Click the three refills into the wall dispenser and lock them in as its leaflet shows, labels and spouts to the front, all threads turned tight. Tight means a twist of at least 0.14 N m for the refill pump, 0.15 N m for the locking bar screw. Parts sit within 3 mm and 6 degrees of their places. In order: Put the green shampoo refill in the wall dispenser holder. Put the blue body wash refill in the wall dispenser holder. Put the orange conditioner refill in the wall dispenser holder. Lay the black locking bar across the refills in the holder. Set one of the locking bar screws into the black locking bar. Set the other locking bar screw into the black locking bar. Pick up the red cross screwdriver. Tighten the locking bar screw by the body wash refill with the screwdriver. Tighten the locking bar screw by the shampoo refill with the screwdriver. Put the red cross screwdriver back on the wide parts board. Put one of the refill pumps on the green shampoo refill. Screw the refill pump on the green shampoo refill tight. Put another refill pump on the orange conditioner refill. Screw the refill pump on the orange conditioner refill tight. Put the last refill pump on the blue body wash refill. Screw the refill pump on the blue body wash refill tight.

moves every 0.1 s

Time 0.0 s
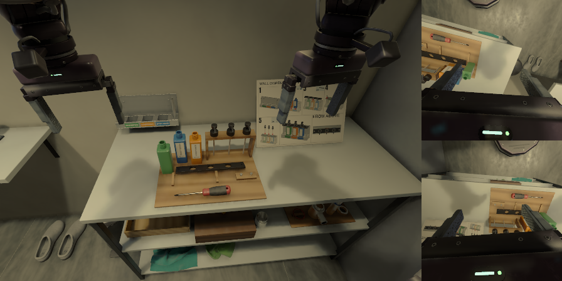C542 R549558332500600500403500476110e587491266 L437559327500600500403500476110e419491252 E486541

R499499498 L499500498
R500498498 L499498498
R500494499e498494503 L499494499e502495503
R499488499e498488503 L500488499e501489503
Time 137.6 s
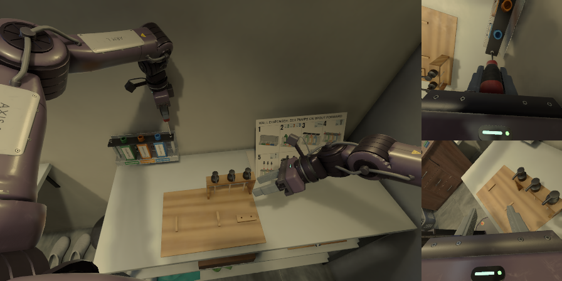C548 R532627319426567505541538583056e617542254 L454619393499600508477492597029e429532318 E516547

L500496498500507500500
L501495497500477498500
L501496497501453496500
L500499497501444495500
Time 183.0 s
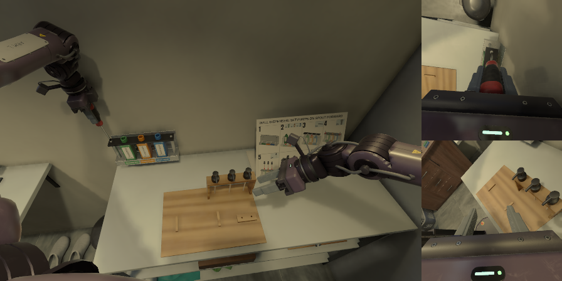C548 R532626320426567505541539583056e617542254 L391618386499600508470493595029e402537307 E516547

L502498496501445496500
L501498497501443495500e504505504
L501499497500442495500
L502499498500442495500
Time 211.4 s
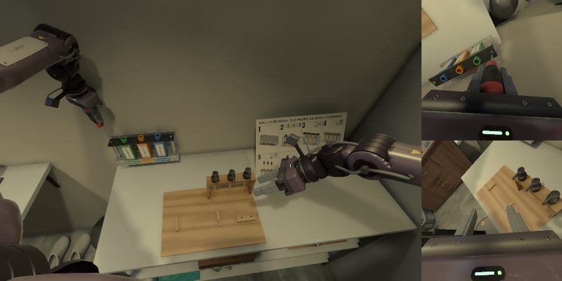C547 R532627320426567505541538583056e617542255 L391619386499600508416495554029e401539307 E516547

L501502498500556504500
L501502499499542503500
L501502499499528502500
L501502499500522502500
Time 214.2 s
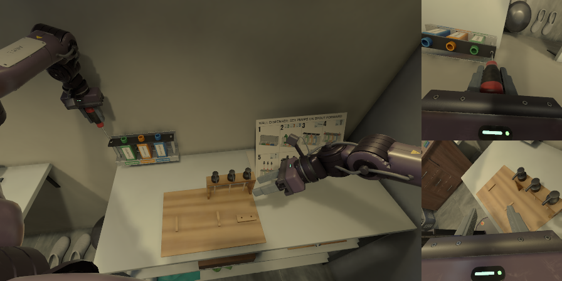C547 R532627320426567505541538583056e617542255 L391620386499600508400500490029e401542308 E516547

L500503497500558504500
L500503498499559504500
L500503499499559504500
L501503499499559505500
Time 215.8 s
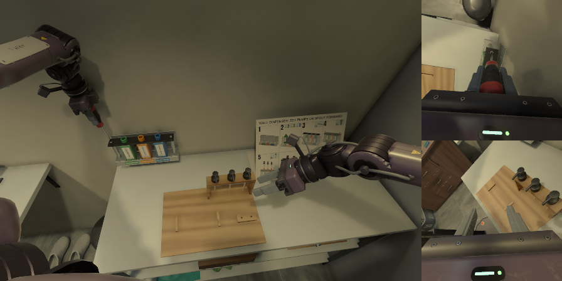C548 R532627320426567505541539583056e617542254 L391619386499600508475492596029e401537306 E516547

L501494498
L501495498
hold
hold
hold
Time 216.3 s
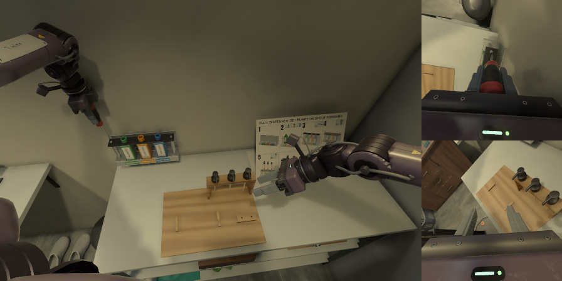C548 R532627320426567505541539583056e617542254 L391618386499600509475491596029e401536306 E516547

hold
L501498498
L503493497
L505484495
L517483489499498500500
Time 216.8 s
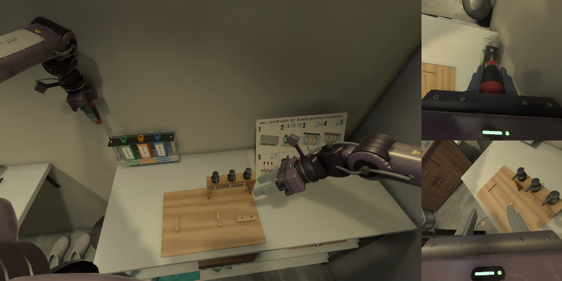C548 R532627319426567505541539583056e617542254 L393614385499600509475491596029e400535305 E516547

L535490480498497499500
L549498473496495497500
L555502470494492494500e497499497
L558506469491488492500e503502503
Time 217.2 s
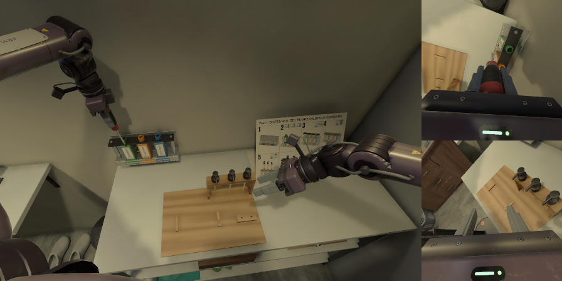C547 R532627320426567505541538583056e617542254 L414614374504600502465500594029e396534301 E516547

L559508468488485490500e507504507
L560509468486483490500e510504510
L559509467485483491500e512502511
L559510467484483491500e513504512
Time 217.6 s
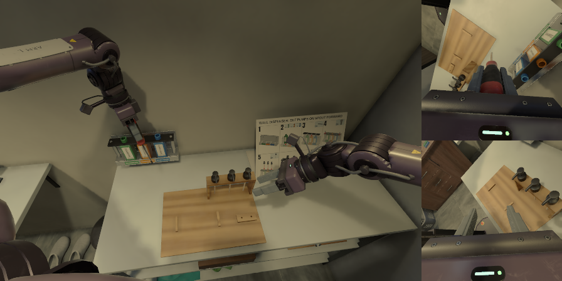C548 R532626320426567505541539583056e617542254 L439618360519597484444524579029e398535303 E516547

L560510467483482491500e513509513
L559511467482483492500
L559511468481484493500
L559511468481484494500
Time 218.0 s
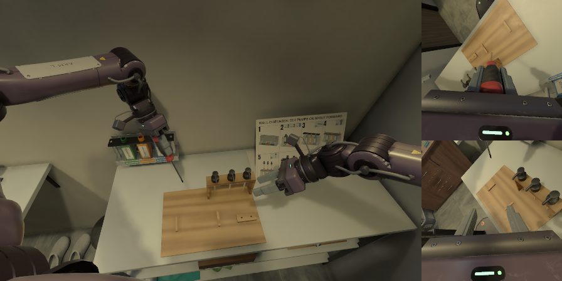C548 R532627320426567505541538583056e617542254 L465623347535587466431549553029e402540308 E516547

L559512468480484495500
L559512468480486496500e519521514
L558513469480487497500
L556514470482489497500
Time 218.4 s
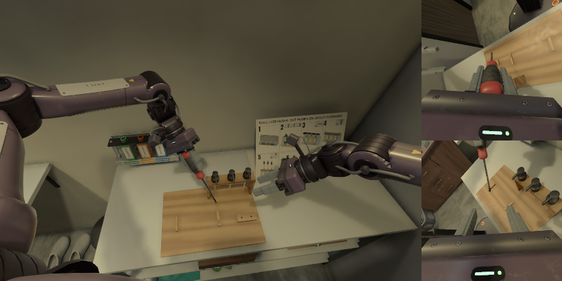C548 R532626320426567505541539583056e616542254 L490629333547573450425563521029e408550313 E516547

L553515471486491498500
L547515474490494499500
L539515479494496499500
L529514485497498499500
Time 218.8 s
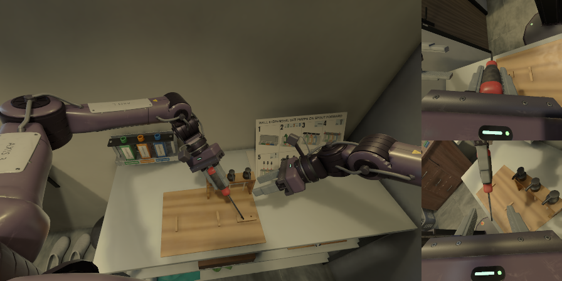C548 R532626320426567505541539583056e616542254 L509636324552565445425566507029e415560316 E516547

L518512490
L508508495
L502503497
hold
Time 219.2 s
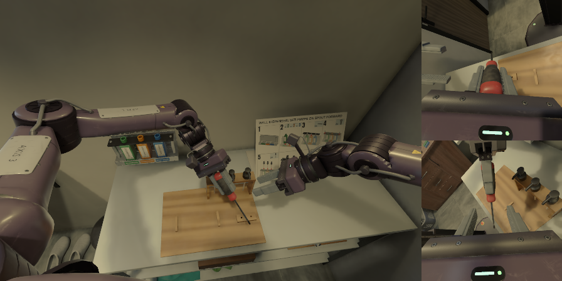C548 R532626320426567505541539583056e616542254 L513639322553565445425566506029e418564316 E516547

hold
hold
hold
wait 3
R495504498
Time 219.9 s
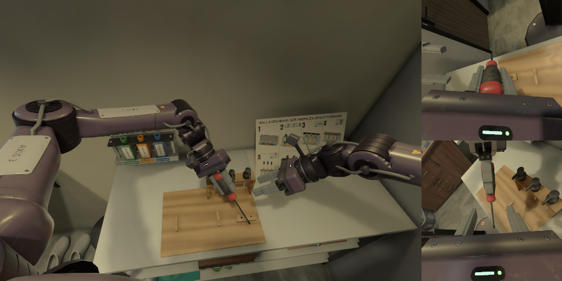C548 R532627320426567506541538583056e616542254 L513639322553565445425566506029e418564317 E516547

R489510498
R485514498501500501500
R482516498
R480517499501501501500
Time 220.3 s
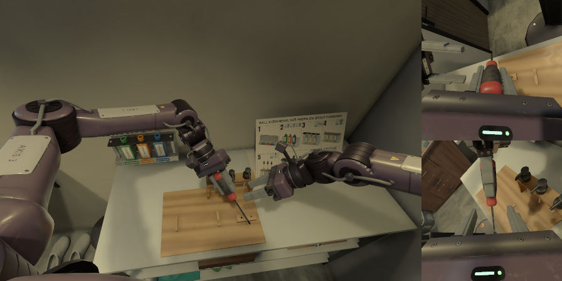C548 R525633319425566506540538583056e614545258 L513639322553565445425566506029e418564317 E516547

R480517500 L500499499
R481516500500500500500
R483514500
R486511500
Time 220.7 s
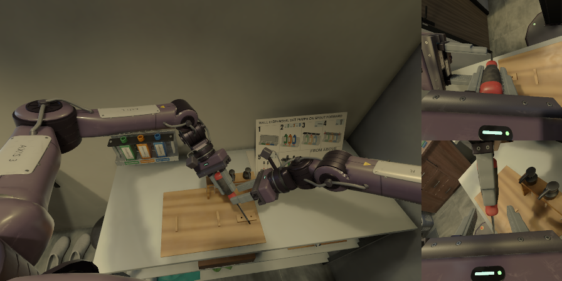C548 R517641320425566506540538583056e610551264 L513639322553565445425566506029e419564316 E516547

R489509499500500500460
R492506499500500500460
R495504499501500500460
hold
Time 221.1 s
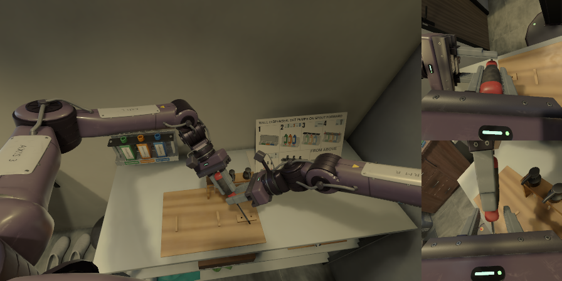C548 R514643320425566506540538583036e608553266 L513638322553565445425566506029e419564316 E516547

R500500499500500500460
R500499499500500500471
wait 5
L500499498500500500527
hold
hold
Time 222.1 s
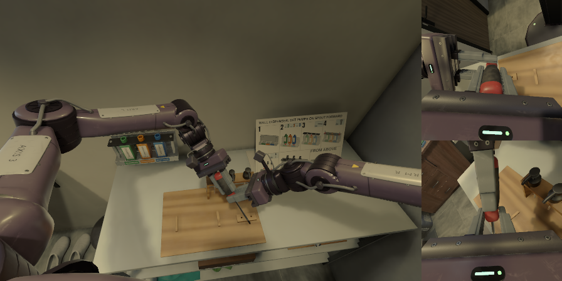C548 R514643320425566506540538583026e608553267 L513638322553565445425566506029e419564316 E516547

hold
hold
hold
hold
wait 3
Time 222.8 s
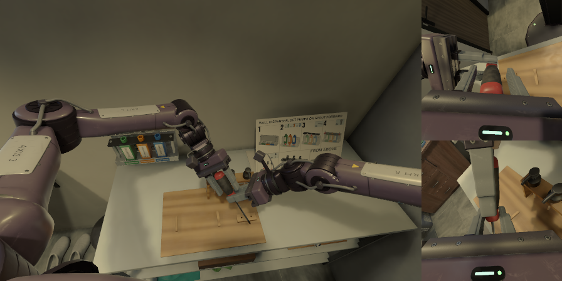C548 R514643320425566506540538583026e608553267 L513638322553565445425566506056e419564316 E516547

L494492505
L488485511
L484481515
L482478517
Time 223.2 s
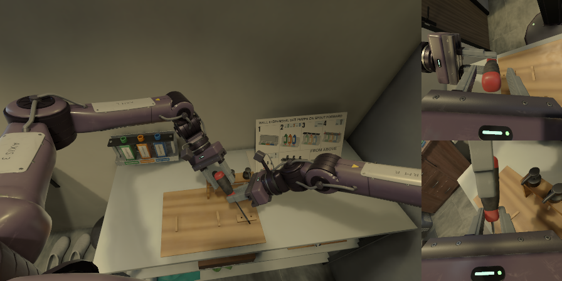C548 R514643320425566506540538583026e608553267 L508633327553565445425566506056e417560316 E516547

L481476517
R500501498499501500500 L481477517503502499500
R496508495497503499500 L485482513513509496500e498479500
R491516492494505497500 L489487507522515493500e492478497
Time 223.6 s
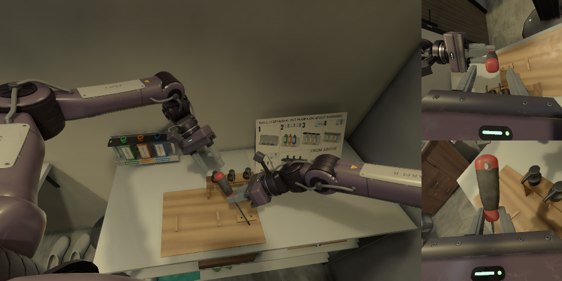C548 R513645319425566506542540582026e607554267 L501624334552568448428567516056e414553316 E516547

R490521490489511495500 L491491503526519493500
R490521490483517493500 L491494503526521494500
R491520490480521491500 L491496503526522495500
R493519492479524490500e484507513 L492498502526523496500
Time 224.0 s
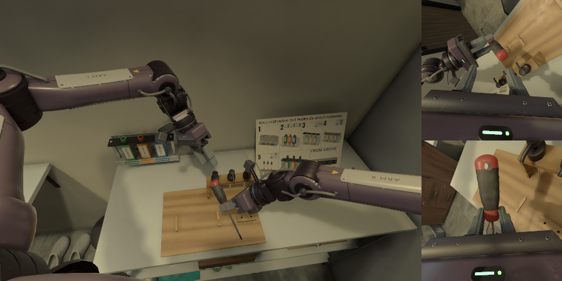C548 R508655316434575506563551558026e603560271 L497621337545581463447558562056e409545313 E516547

R494517492479526489500 L491501502525523497500
R494516492480526489500 L492503502525524499500
R494516492482527490500 L492505501524525501500
R494517493483529490500 L493506501523526502500
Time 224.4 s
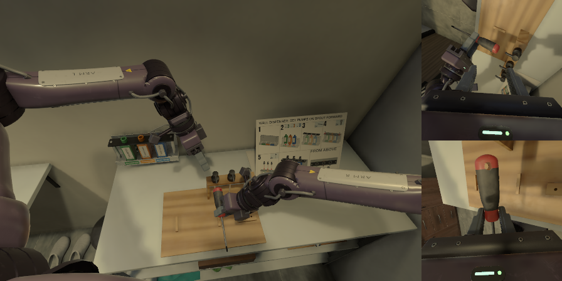C548 R506663313449586505586550511026e596564276 L493623338536591481478528593056e406541311 E516547

R495516492485529489500 L494507501522527503500
R495516492486529489500 L494506502521527504500e504489500
R495516493487530489500 L494507502521527506500
R495516492488531489500 L495506501520527508500
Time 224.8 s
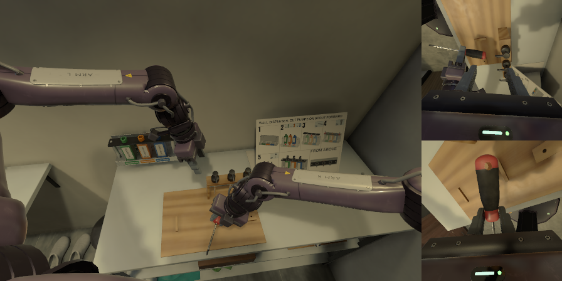C548 R503671310466594503586532461026e587571280 L490626340526596499519496598056e407537310 E516547

R495515492490531489500e473514508 L495506501519527509500
R495515492492531489500e471514507 L494506502518528510500
R495515493493532489500e470516505 L495506502517528512500
R495516493494532489500 L495506502516527514500
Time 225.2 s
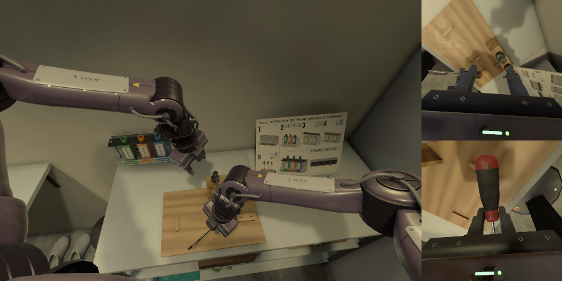C548 R500678307484599502560511421026e575578283 L487629341515597518560477577056e411533311 E516547

R495517493496531489500 L495507501515527515500
R495518493498529490500 L495506502514527516500e521490507
R495520492499525491500 L494505502513526517500e520496508
R495520493500520493500 L494505502511524517500e516505508
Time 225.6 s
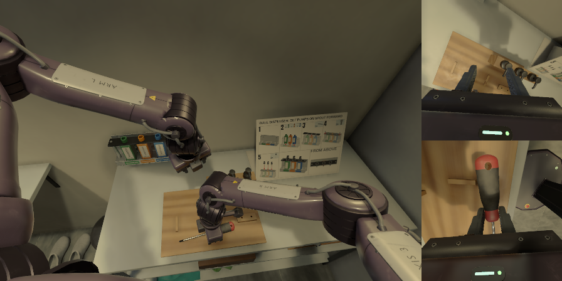C548 R498687305501600500522500402026e561586282 L484632343502594535590483540056e419530314 E516547

R496517495500512496500 L493507501509520515500
R499513497500505498500 L493506502507515512500
R500507498 L493504502504510509500
L493502502503506506500
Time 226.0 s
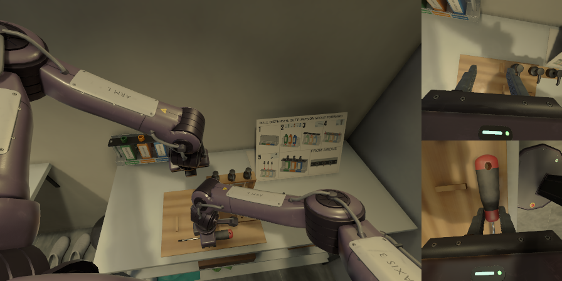C548 R497693303505600500510500401026e555590280 L481635344495589545599498515056e424531316 E516547

L495500501502503503500
hold
hold
hold
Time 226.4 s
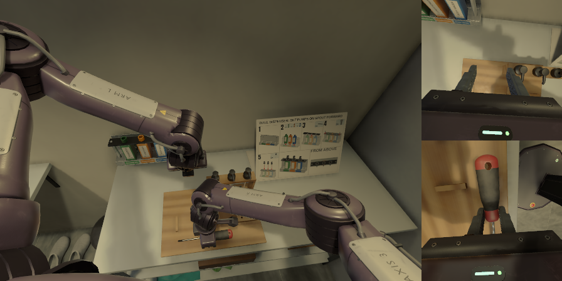C548 R497693303505600500510500401026e555590280 L480635345494588547599500513056e424531316 E516547

hold
hold
hold
R502499499 L502499498
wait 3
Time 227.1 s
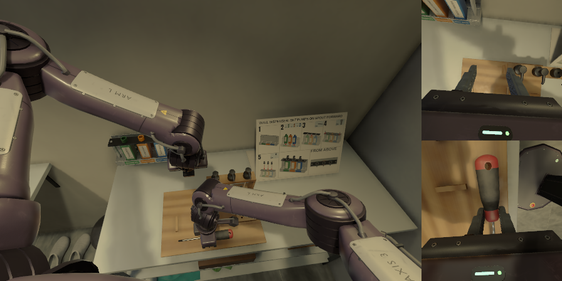C548 R497693304505600500510500401026e555589280 L480635345494588547599500513056e424531316 E516547

hold
R500501499
R500503499
R500504498
R500504498
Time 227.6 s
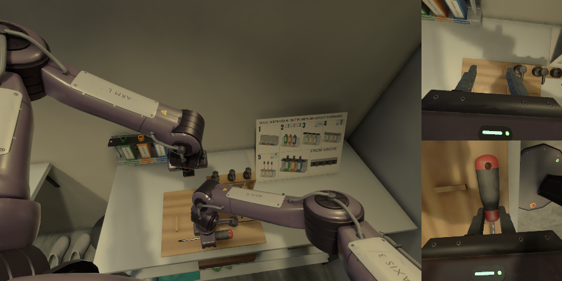C548 R497694304505600500510500401026e555590280 L480635345494588547599500513056e424531316 E516547

R501504498
R501505499
R501505499
R501504499
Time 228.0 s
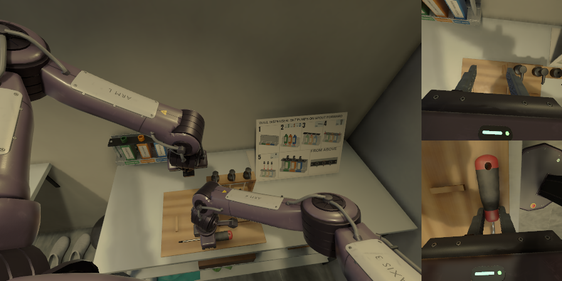C548 R497697303505600500510500401026e554591279 L480635345494588547599500513056e424531316 E516547

R501503499
hold
hold
R500499499501500500524
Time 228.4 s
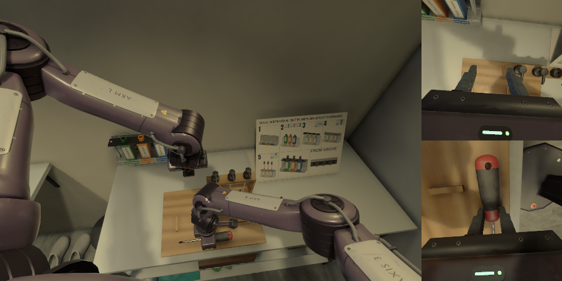C548 R497698303505600500510500401026e553592279 L480635345494588547599500513056e424531316 E516547

hold
hold
R501499498
hold
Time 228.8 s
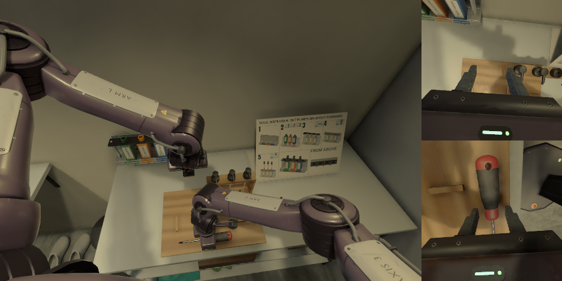C548 R497698303505600501510500401050e554592279 L480635345494588547599500513056e424531316 E516547

hold
hold
hold
R500488499
R501476498
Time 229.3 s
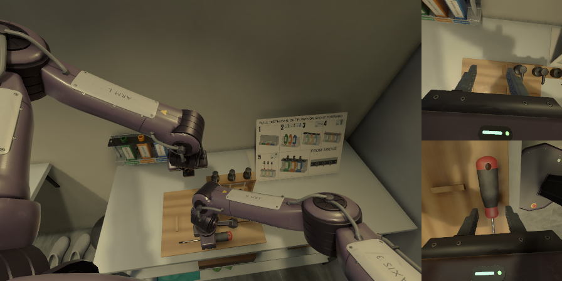C548 R497694303505600501510501401050e554591280 L480635345494588547599500513056e424531316 E516547

R506468497
R514465493
R532466488e539482504
R547469484e550472503
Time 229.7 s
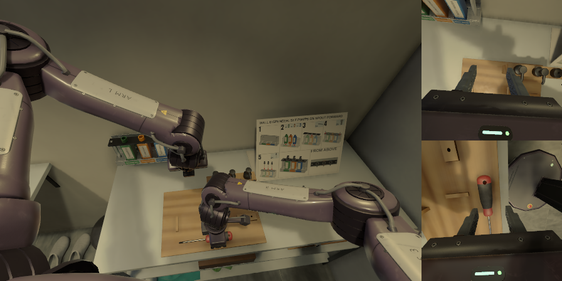C548 R507679300505600501510501401050e567585282 L480635345494588547599500513056e425531316 E516547

R555472481e553466499
R557474479e553464493
R557476478e553470484
R557476478499500500500e553475475
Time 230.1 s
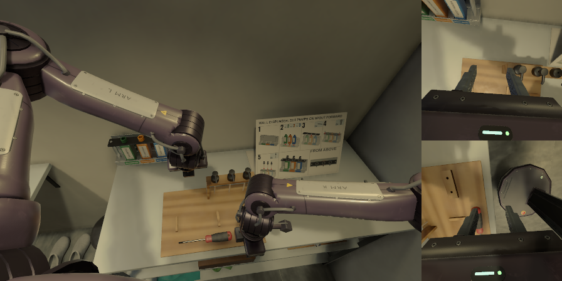C548 R531668291505600501510501401050e590570278 L480635345494588547599500513056e424531316 E516547

R557477479e553477467
R558477480e552477459
R558478479e547479452
R557478479e542479446
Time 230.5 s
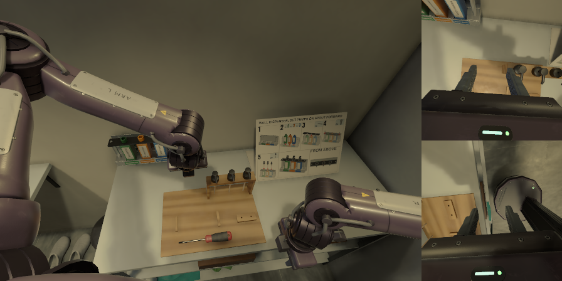C547 R556658283504600501510501401050e613560260 L480635345494588547599500513056e423531317 E516547

R556478480e535481441
R553479481e527485439
R545482483e519489445
R536485487e512491456
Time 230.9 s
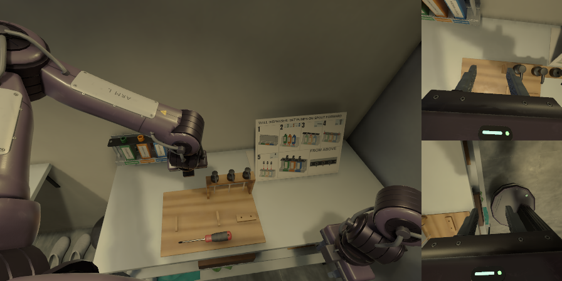C547 R578649275504600501510501401050e625553233 L480635345494588547599500513056e423531317 E516547

R525489491e505495470
R516493494
R507496498
R501498500
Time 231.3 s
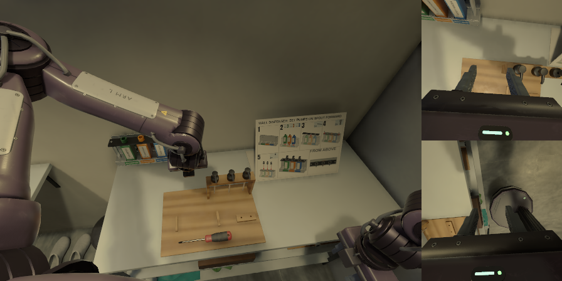C547 R584647274504600501510500401050e627552223 L480636345494588547599500513056e423532317 E516547

hold
hold
hold
hold
R498500499
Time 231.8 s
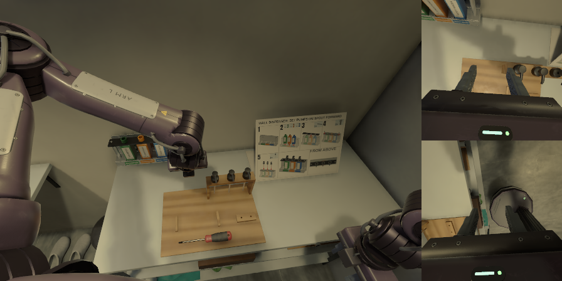C547 R584647273504600501510500401050e627552223 L480636345494588547599500513056e423531317 E516547

R497500499
hold
hold
hold
L510504497500500500490
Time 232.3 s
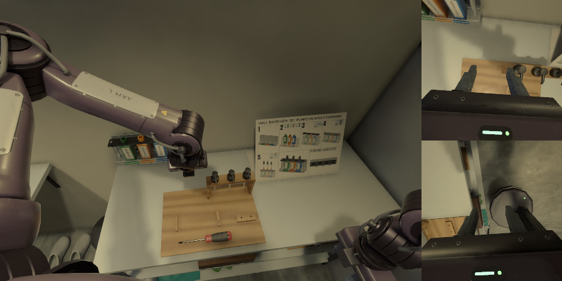C547 R583647273504600501510500401050e627552223 L480636345494588547599500513056e423531317 E516547

L522509495
L535514493500501500500
L543518493
L540521495500501500500
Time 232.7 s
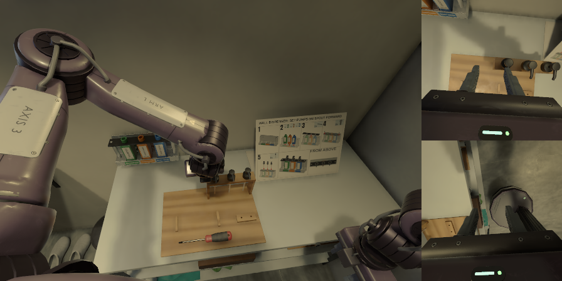C547 R583647273504600501510500401050e627552223 L494642343494588547599501512046e440537321 E516547

L531521497e535516503
L517518501e522512501
L506513503
L500506502
